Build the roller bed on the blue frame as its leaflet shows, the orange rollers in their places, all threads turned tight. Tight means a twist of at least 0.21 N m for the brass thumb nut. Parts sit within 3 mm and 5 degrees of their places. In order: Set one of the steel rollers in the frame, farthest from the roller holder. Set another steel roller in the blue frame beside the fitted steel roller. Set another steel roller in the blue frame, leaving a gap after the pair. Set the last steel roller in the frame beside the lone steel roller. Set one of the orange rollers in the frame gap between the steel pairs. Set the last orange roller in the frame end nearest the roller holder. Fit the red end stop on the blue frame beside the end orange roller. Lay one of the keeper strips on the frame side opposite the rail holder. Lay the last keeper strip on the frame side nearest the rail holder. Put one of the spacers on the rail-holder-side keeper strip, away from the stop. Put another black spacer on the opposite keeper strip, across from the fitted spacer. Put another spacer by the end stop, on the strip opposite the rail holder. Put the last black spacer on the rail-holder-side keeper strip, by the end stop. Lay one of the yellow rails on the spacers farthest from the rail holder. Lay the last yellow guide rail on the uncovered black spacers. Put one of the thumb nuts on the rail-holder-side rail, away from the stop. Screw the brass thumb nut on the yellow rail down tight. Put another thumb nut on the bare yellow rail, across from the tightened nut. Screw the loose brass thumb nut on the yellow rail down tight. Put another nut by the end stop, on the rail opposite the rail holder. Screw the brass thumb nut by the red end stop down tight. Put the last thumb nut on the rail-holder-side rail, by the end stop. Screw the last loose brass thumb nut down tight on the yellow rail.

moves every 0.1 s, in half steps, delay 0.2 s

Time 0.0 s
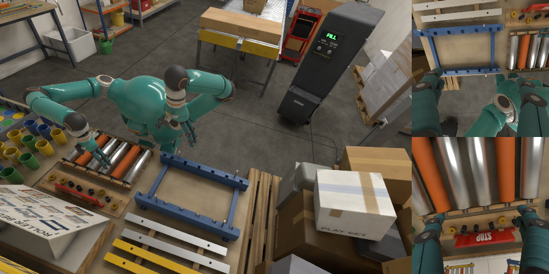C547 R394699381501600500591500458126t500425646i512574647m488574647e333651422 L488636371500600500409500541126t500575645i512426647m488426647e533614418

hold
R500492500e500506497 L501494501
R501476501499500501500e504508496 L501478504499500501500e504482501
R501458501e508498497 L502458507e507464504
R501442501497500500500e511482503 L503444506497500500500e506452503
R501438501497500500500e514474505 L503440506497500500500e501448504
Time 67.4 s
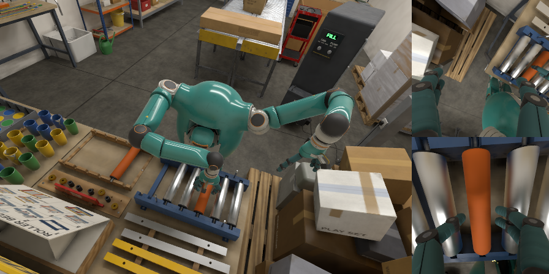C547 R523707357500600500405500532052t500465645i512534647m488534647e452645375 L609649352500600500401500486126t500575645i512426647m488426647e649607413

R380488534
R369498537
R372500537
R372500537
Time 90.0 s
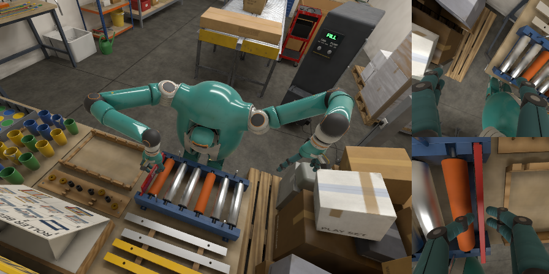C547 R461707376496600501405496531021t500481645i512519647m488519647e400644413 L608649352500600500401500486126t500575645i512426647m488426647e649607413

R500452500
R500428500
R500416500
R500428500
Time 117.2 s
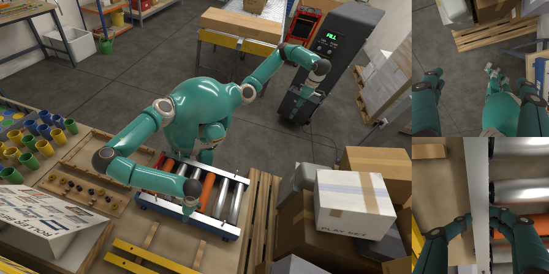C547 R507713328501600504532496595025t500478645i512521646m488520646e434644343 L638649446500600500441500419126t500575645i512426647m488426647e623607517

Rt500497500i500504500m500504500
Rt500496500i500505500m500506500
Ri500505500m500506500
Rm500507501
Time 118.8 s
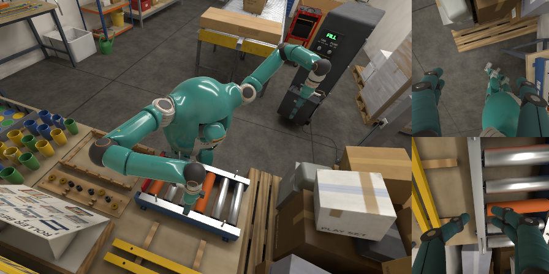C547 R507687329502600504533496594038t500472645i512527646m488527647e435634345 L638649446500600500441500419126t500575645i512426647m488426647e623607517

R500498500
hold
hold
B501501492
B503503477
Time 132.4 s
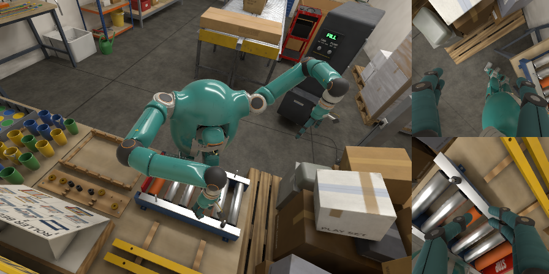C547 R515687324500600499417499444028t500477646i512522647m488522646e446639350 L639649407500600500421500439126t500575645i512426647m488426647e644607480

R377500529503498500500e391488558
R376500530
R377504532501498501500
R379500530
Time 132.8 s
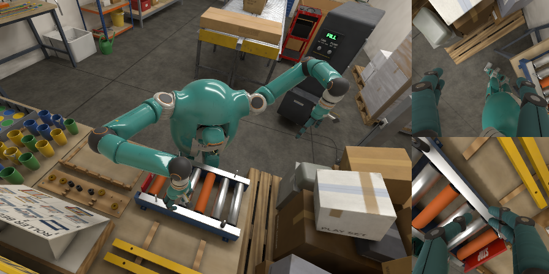C547 R488687330500600499418500443028t500477646i512522647m488522646e422637362 L639649408500600500421500439126t500575645i512426647m488426647e645607480

R376500530503498500500
R376500530503498500500
R376500530500498500500
R379500530500498500500
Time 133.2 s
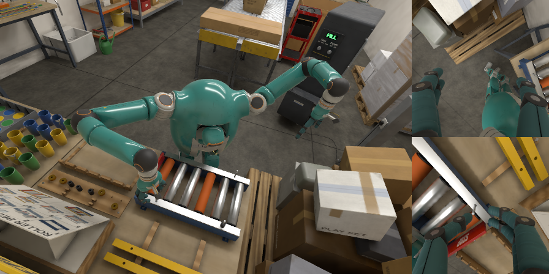C547 R462687337500600500419500441028t500477646i512522647m488522646e403634382 L639649408500600500421500439126t500575645i512426647m488426647e645607480

R379500530
R379500530501498501500
R376500530
R376502530500498500500e490472588
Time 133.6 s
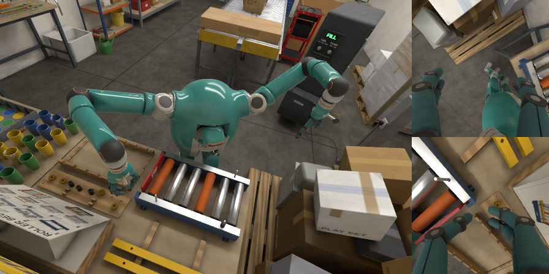C547 R435687343500600500420500440028t500477646i512522647m488522646e394627405 L639649408500600500421500439126t500575645i512426647m488426647e645607480

R376502530e497476578
R382506530500498500500e501482562
R386516529
R406536523500498500500
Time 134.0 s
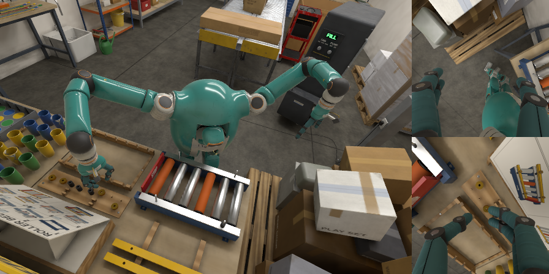C547 R409688350500600500421500439028t500477646i512522647m488522646e393621422 L639649408500600500421500439126t500575645i512426647m488426647e644607480

R428558517
R456576511
R479584505
R493572502
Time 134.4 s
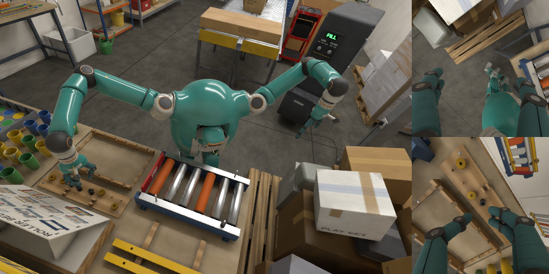C547 R393699353500600500421500439028t500477646i512522647m488522646e393620425 L639649408500600500421500439126t500575645i512426647m488426647e644607480

R499552501
R500528500
hold
R500500500
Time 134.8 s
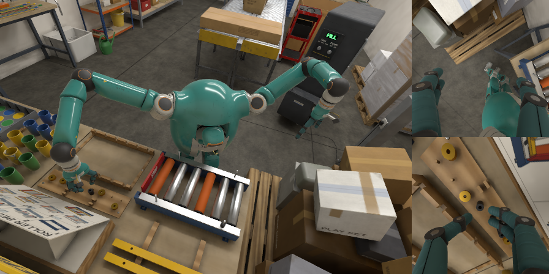C547 R392710354500600500421500438028t500477646i512522647m488522646e393622421 L639649408500600500421500439126t500575645i512426647m488426647e644607480

hold
hold
R503522503500498500500
R503542506
R503554506
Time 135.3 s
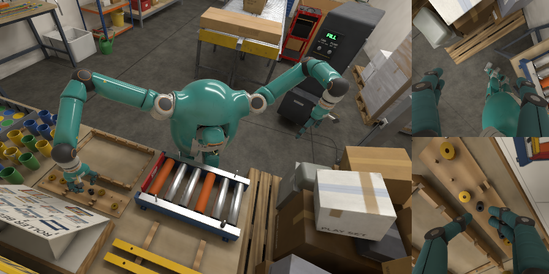C547 R392712354500600500421500438028t500477646i512522647m488522646e393622421 L639649408500600500421500439126t500575645i512426647m488426647e644607480

R501552501499500501500t500504500i500495500m500496500
R500542500t500505500m500495500
R500530500t500505500i500495500
R500516500t500505500i500494500m500495500
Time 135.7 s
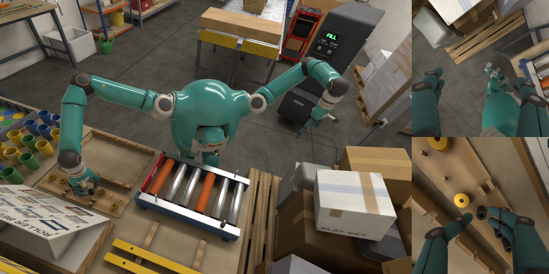C547 R392723354500600500422499438022t500480646i512519647m488520646e392624417 L639649407500600500421500439126t500575645i512426647m488426647e644607480

R500504500t500505500i500495500m500495500
Rt500505500i500494500m500495500
Rt500505500i500494500m500495500
Rt500501499i500499499m500499499
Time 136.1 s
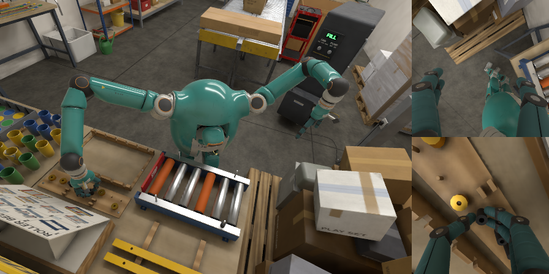C547 R392725355499600500422499438012t500485646i512514647m488515647e392624416 L639649408500600500421500439126t500575645i512426647m488426647e644607480

Rt500505498i500497498m500497499
Rt500508496i500495497m500495498
Rt500509496i500493497m500494498
R500496500
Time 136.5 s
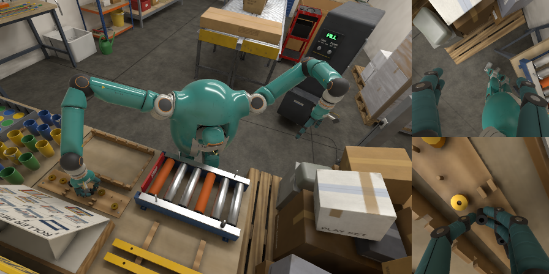C547 R392724355499600500422499438010t500486645i512513646m488514647e392624416 L639649408500600500421500439126t500575645i512426647m488426647e644607480

R500472500m500494498
R500444500
R503416500e502484535
R507400498e502486538
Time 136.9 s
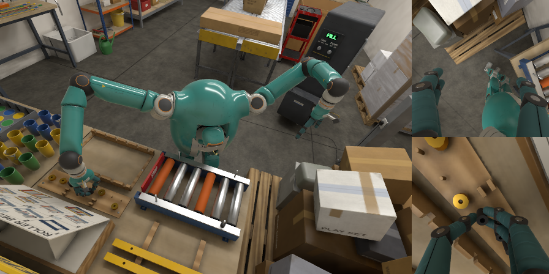C547 R392719354499600499422499438009t500487645i512513646m488514646e392623419 L639649407500600500421500439126t500575645i512426647m488426647e644607480

R521394495
R537402494501498499500
R563414489501488499500
R587432485501476499500
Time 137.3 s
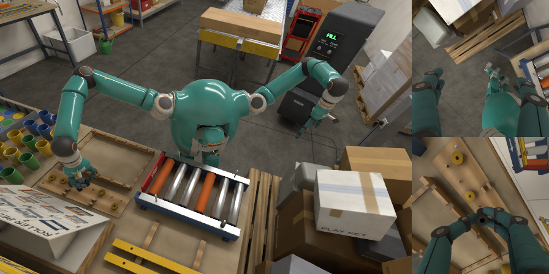C547 R397697354499600499422499437009t500487645i512513646m488514646e393620426 L639649408500600500421500439126t500575645i512426647m488426647e644607480

R609456480500466500500
R621476478500462500500
R628490477500464500500
R630498478501466499500
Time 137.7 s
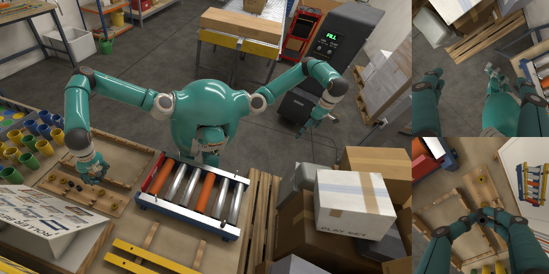C547 R419687350499600499438499422009t500487645i512513646m488514646e393621420 L639649408500600500421500439126t500575645i512426647m488426647e644607480

R631500480501466499500
R631500482500466500500
R633500490500466500500e532534392
R631500494500468500500e545528390
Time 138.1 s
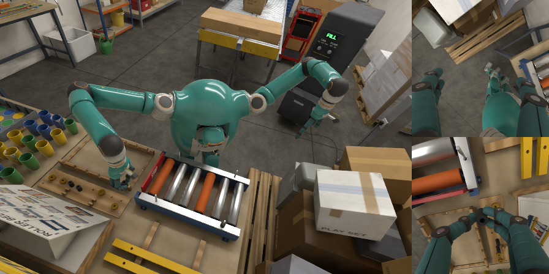C547 R447686346500600500460500409009t500487645i512513646m488514646e395628399 L639649408500600500421500439126t500575645i512426647m488426647e644607480

R630498501500468500500e555524395
R632500508500466500500e569524394
R630498515500464500500e583518400
R629502522501464499500t500507498m500493497e592516408
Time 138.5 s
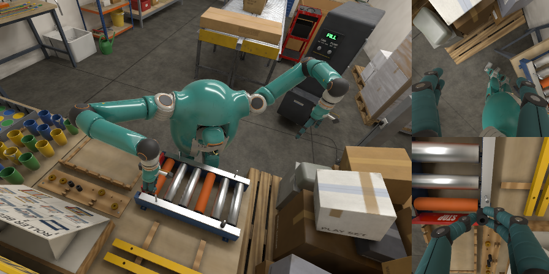C547 R475686346500600500483500401009t500487645i512513646m488514646e408634376 L639649408500600500421500439126t500575645i512426647m488426647e644607481

R631500526501466499500e601510416
R628500532500466500500
R624500539500466500500
R624500545499466499500
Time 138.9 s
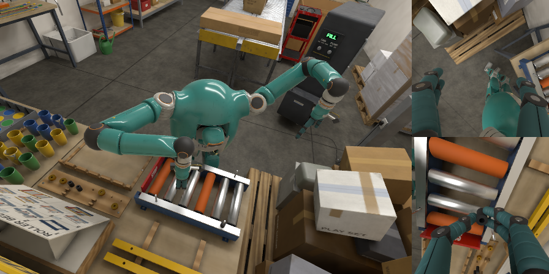C547 R503687352499600500509501400009t500486645i512512646m488513646e430636358 L639649407500600500421500439126t500575645i512426647m488426647e644607480

R621500548499468499500
R621500551500468500500e628494471
R621500551501468499500e630492484
R621500551501466499500e630494495
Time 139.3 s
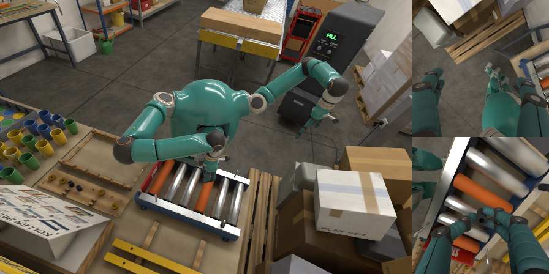C547 R529686362499600500533500406009t500486645i512512646m488513646e457637349 L639649408500600500421500439126t500575645i512426647m488426647e644607480

R618500551499468499500
R608502546499470499500
R581504534500478497500
R550508520501486499500
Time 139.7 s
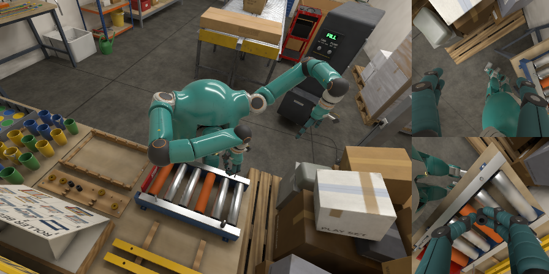C547 R554686373499600500554500416009t500486645i512512646m488513646e485635350 L639649408500600500421500439126t500575645i512426647m488426647e644607480

R523506508
R507502501
R500500500499500499500
hold
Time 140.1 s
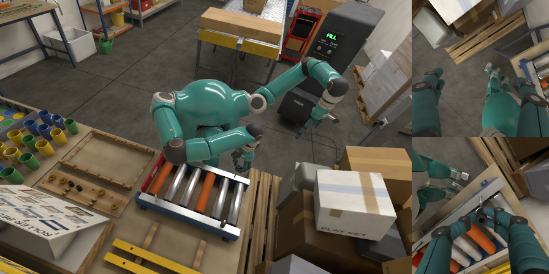C547 R561687376500600501559501420009t500486645i512512646m488513646e492636352 L639649407500600500421500439126t500575645i512426647m488426647e644607480

hold
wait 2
R504508504
R509518508
R509522508
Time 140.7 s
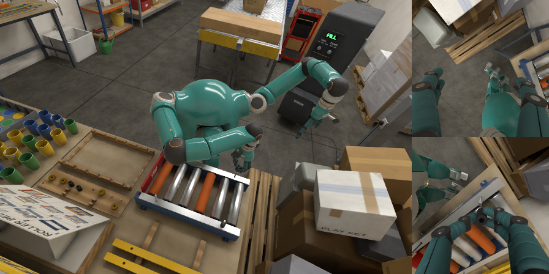C547 R561688376500600500560500420009t500486645i512512646m488513646e492636352 L639649408500600500421500439126t500575645i512426647m488426647e644607480

R506518506
R503514503
R501512501t500508496i500494498m500494498
R500512500
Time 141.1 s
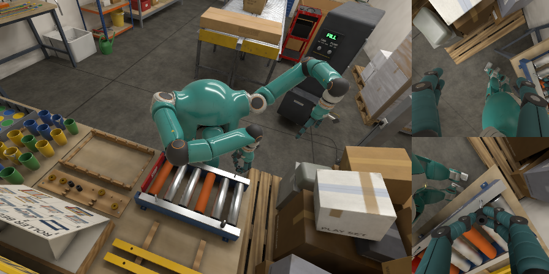C547 R563692377500600500560500420009t500486645i512512646m488513646e493638352 L639649408500600500421500439126t500575645i512426647m488426647e644607480

R500510500
R500506500
hold
hold
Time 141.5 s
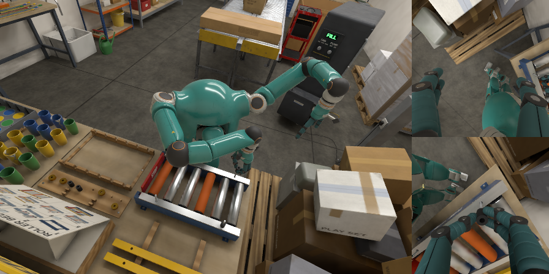C547 R563694377500600500560500420009t500487645i512513646m488513646e494640352 L639649408500600500421500439126t500575645i512426647m488426647e644607480

hold
R500516500
R500534500
R500544500
R501544501
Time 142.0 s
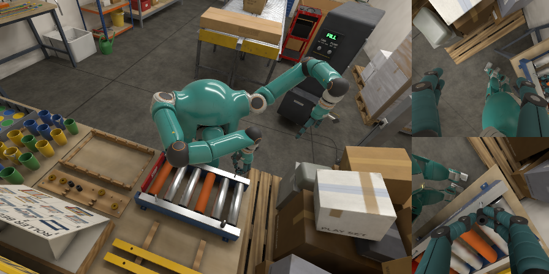C547 R563696377500600500560500420009t500487645i512513646m488513646e494642351 L639649408500600500421500439126t500575645i512426647m488426647e644607480

R501540501
R500532500
R500520500
R500514500
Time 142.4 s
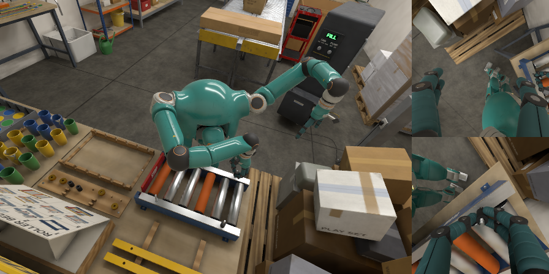C547 R563705378500600500560500420009t500487645i512513646m488513646e494646351 L639649408500600500421500439126t500575645i512426647m488426647e644607480

hold
hold
hold
Rt500504499i500497499m500497499
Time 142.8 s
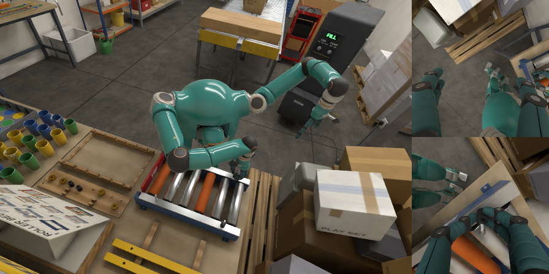C547 R563708378500600500560500420009t500487645i512513646m488513646e494647351 L639649408500600500421500439126t500575645i512426647m488426647e644607480

Rt500500499i500499500m500499500
Rt500498500i500502500m500502500
Rt500497500i500503500m500503500
Rt500497500i500504500m500504500
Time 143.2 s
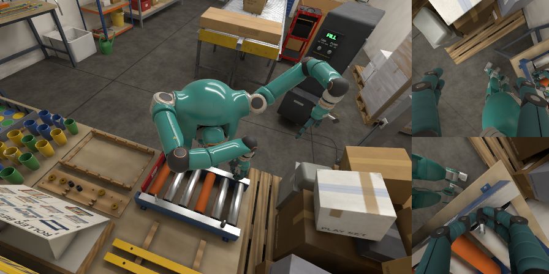C547 R563708378500600500559500420011t500485645i512513647m488514646e494647351 L639649408500600500421500439126t500575645i512426647m488426647e644607480

Rt500494500i500508500m500507500
Rt500494500
hold
hold
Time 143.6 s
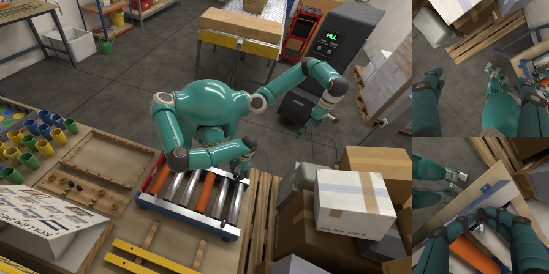C547 R563708377500600500559500420023t500480645i512520646m488520646e494647351 L639649408500600500421500439126t500575645i512426647m488426647e644607480

hold
R500486500
R500462500
R500434500
R501412501
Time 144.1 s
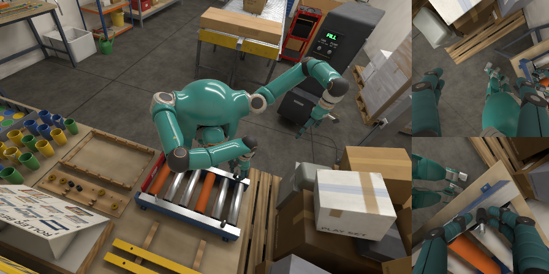C547 R563705377500600500559500420027t500477645i512522647m488522646e494645351 L639649407500600500421500439126t500575645i512426647m488426647e644607480

R501414501
R500434500
R500462500
R500484500
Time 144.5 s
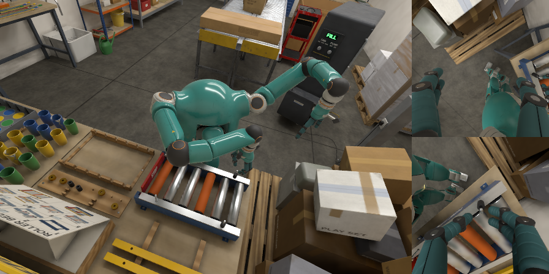C547 R563688378500600500560500420027t500477645i512522647m488522646e494636352 L639649408500600500421500439126t500575645i512426647m488426647e644607480

hold
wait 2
B499499500
B497495500
B494490500
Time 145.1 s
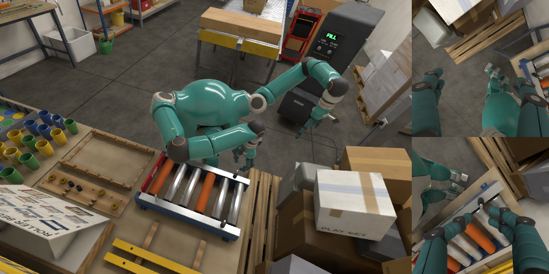C547 R563685377500600500560500420027t500477645i512522647m488522646e494635353 L639649408500600500421500439126t500575645i512426647m488426647e644607481

B491484501
B488478501
B485474500
B483471500
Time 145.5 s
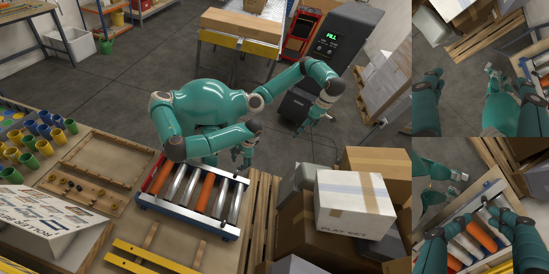C547 R558685379500600500560500420027t500477645i512522647m488522646e487635355 L634650410500600500421500439126t500575645i512426647m488426647e637607483

B481468501
B480465501
B479464501
B479463501
